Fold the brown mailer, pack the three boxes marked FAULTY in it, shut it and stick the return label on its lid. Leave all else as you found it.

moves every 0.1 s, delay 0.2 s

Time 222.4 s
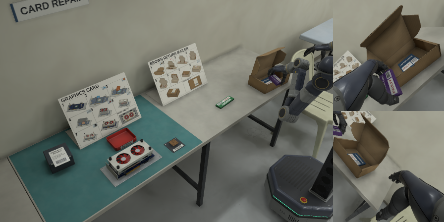C539 R759755707482597513419478555096t515488623i521606624m504606625r487606622l472605602e804776651 L682764658491599515549517415074t515500624i521412625m504411625r487411622l473417611e680776579

hold
hold
hold
Lt500469499i499516500l499497498
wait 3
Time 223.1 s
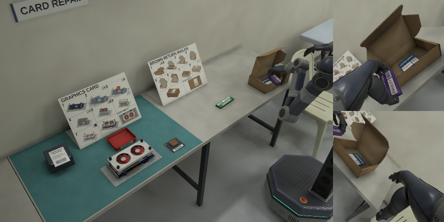C539 R759755707482597513419478555096t515488623i521606624m504606625r487606622l472605602e804776651 L682764657491599515549517415074t515500624i521411625m504411625r487411622l473417611e680776579

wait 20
Lt501469499l499497498
hold
hold
hold
hold
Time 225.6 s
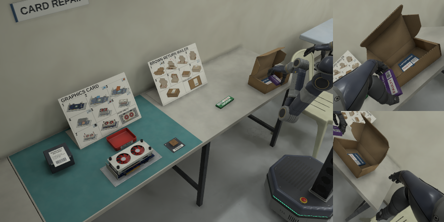C539 R759755707482597513419478555096t515488623i521606624m504606625r487606622l472605602e804776651 L682764657491599515549517415074t515500624i520411626m504411625r487411622l473417611e680776579

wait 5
L508500517501500500500
L516501536502499501500
L517502544502497501500
L514503544502497501500
L508505543501496500500
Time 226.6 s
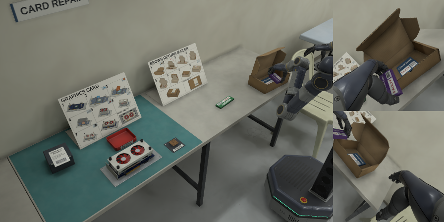C539 R759755707482597513419478555096t515488623i521606624m504606625r487606622l472605602e804776651 L686764668490598516550519415074t515500624i520411626m504411625r487411622l473417611e676771590

L500508542499495499500
L495518538496496497500
L492529531494497494500e498490516
L492538519492498493500
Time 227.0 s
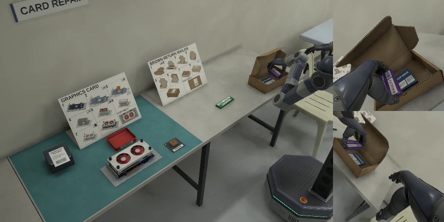C539 R759755707482597513419478555096t515488623i521606624m504606625r487606622l472605602e804776651 L689767686489598515555518418074t515500624i520411626m504411625r487411622l473417611e675766601

L494541508491499493500
L497533502494500495500
L499521499
L499510498t499470498r501506500l499497498
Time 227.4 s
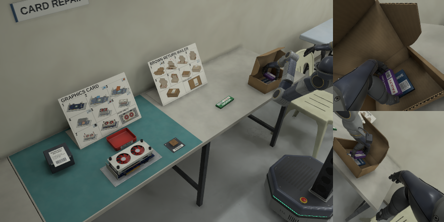C539 R759755708482597513419478555096t515488623i521606624m504606625r487606622l472605602e804776651 L686785695499600500558501419074t515500624i520411626m504411625r487411622l473417611e676764605

hold
hold
hold
hold
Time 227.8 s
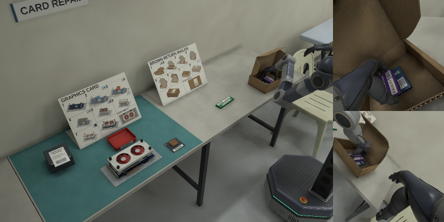C539 R759755707482597513419478555096t515488623i521606624m504606625r487606622l472605602e804776651 L686789695500600500558500419074t515500624i520411626m504411625r488411622l473417611e676765604

Lt499485501i500508500m500504500r500503500l500498500
Lt501500500i500501500m500501500r500501500l500499500
Lt500501500i500498500m500499500r500498500l500499500
Lt500502500i500497500m500497500r500497500l500498500
Lt499502500i500496500m500496500r500495500l500497499
Lt500506500i500491500m500490500r500490500l500490497
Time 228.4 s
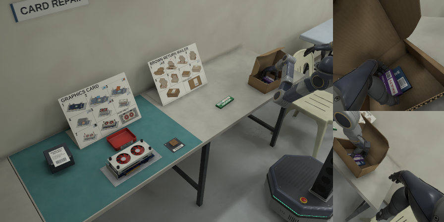C539 R759755707482597513419478555096t515488623i521606624m504606625r487606622l472605602e804776651 L686789695500600500558500419078t516503624i521410625m504410625r487410622l473416611e676765604

Lt500505500i500493500m500491500r500491500l499486495
Lt500502500i500494500r500494500
Lt500499500l499492496
hold
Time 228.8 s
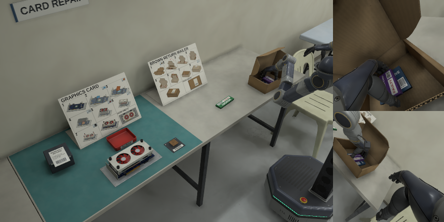C539 R759755707482597513419478555096t515488623i521606624m504606625r487606622l472605602e804776651 L686789695500600500558500419094t515509624i521401626m503400626r487399622l473405607e676765604

L501486497502500501500
L503463495504500503500
L505450487506501504500l499496498
L507451476507502505500e493497498
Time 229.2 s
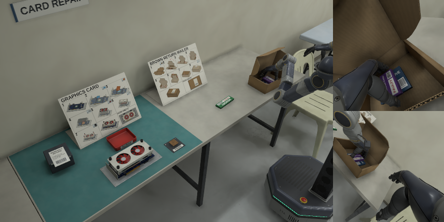C539 R759755708482597513419478555096t515488623i521606624m504606625r487606622l472605602e804776651 L686784695499600502558502419094t515508624i521398626m503399625r487398622l473403606e676764605

L504462463506505504500
L500476451503509502500
L492488446500509501500
L483493447499507500500l500498499
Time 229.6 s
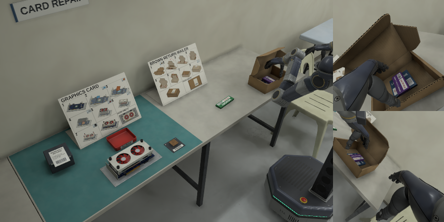C539 R759755708482597513419478555096t515488623i521606624m504606625r487606622l472605602e804776651 L688766686493599511554513417094t515508624i521398626m503399625r487398622l472401605e674764602

L472496452
L460499460499499500500e504512463
L454501466499496500500e505509468
L452502468499495500500e508508472
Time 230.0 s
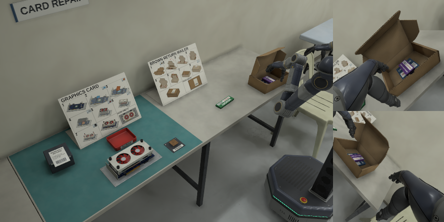C539 R759755707482597513419478555096t515488623i521606624m504606625r487606622l472605602e804776651 L681762663493599513546515412094t515508624i521398626m503399625r487398622l472400605e675772585

L452502468500495500500e509507477
L452502468500495500500e507505481
L451503473500495500500
L449505479500494500500
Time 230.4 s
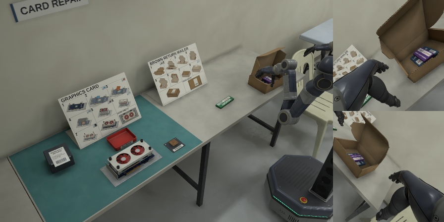C539 R759755707482597513419478555096t515488623i521606624m504606625r487606622l472605602e804776651 L659763649493599512552514415094t515508624i521398626m503399625r487398622l472400605e678776572

L447508484500494501500
L445511489499494501500
L445512492500493500500
L446511492500493500500
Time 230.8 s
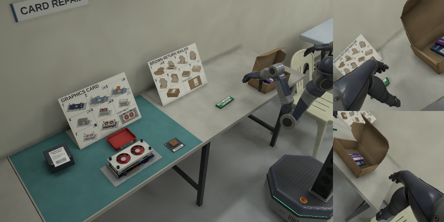C539 R759755707482597513419478555096t515488623i521606624m504606625r487606622l472605602e804776651 L636765639492599512558514420094t515508624i521398626m503399625r487398622l472400605e678776567

L445511492500493501500
L445511493500494501500
L459508494500495501500
L482503497
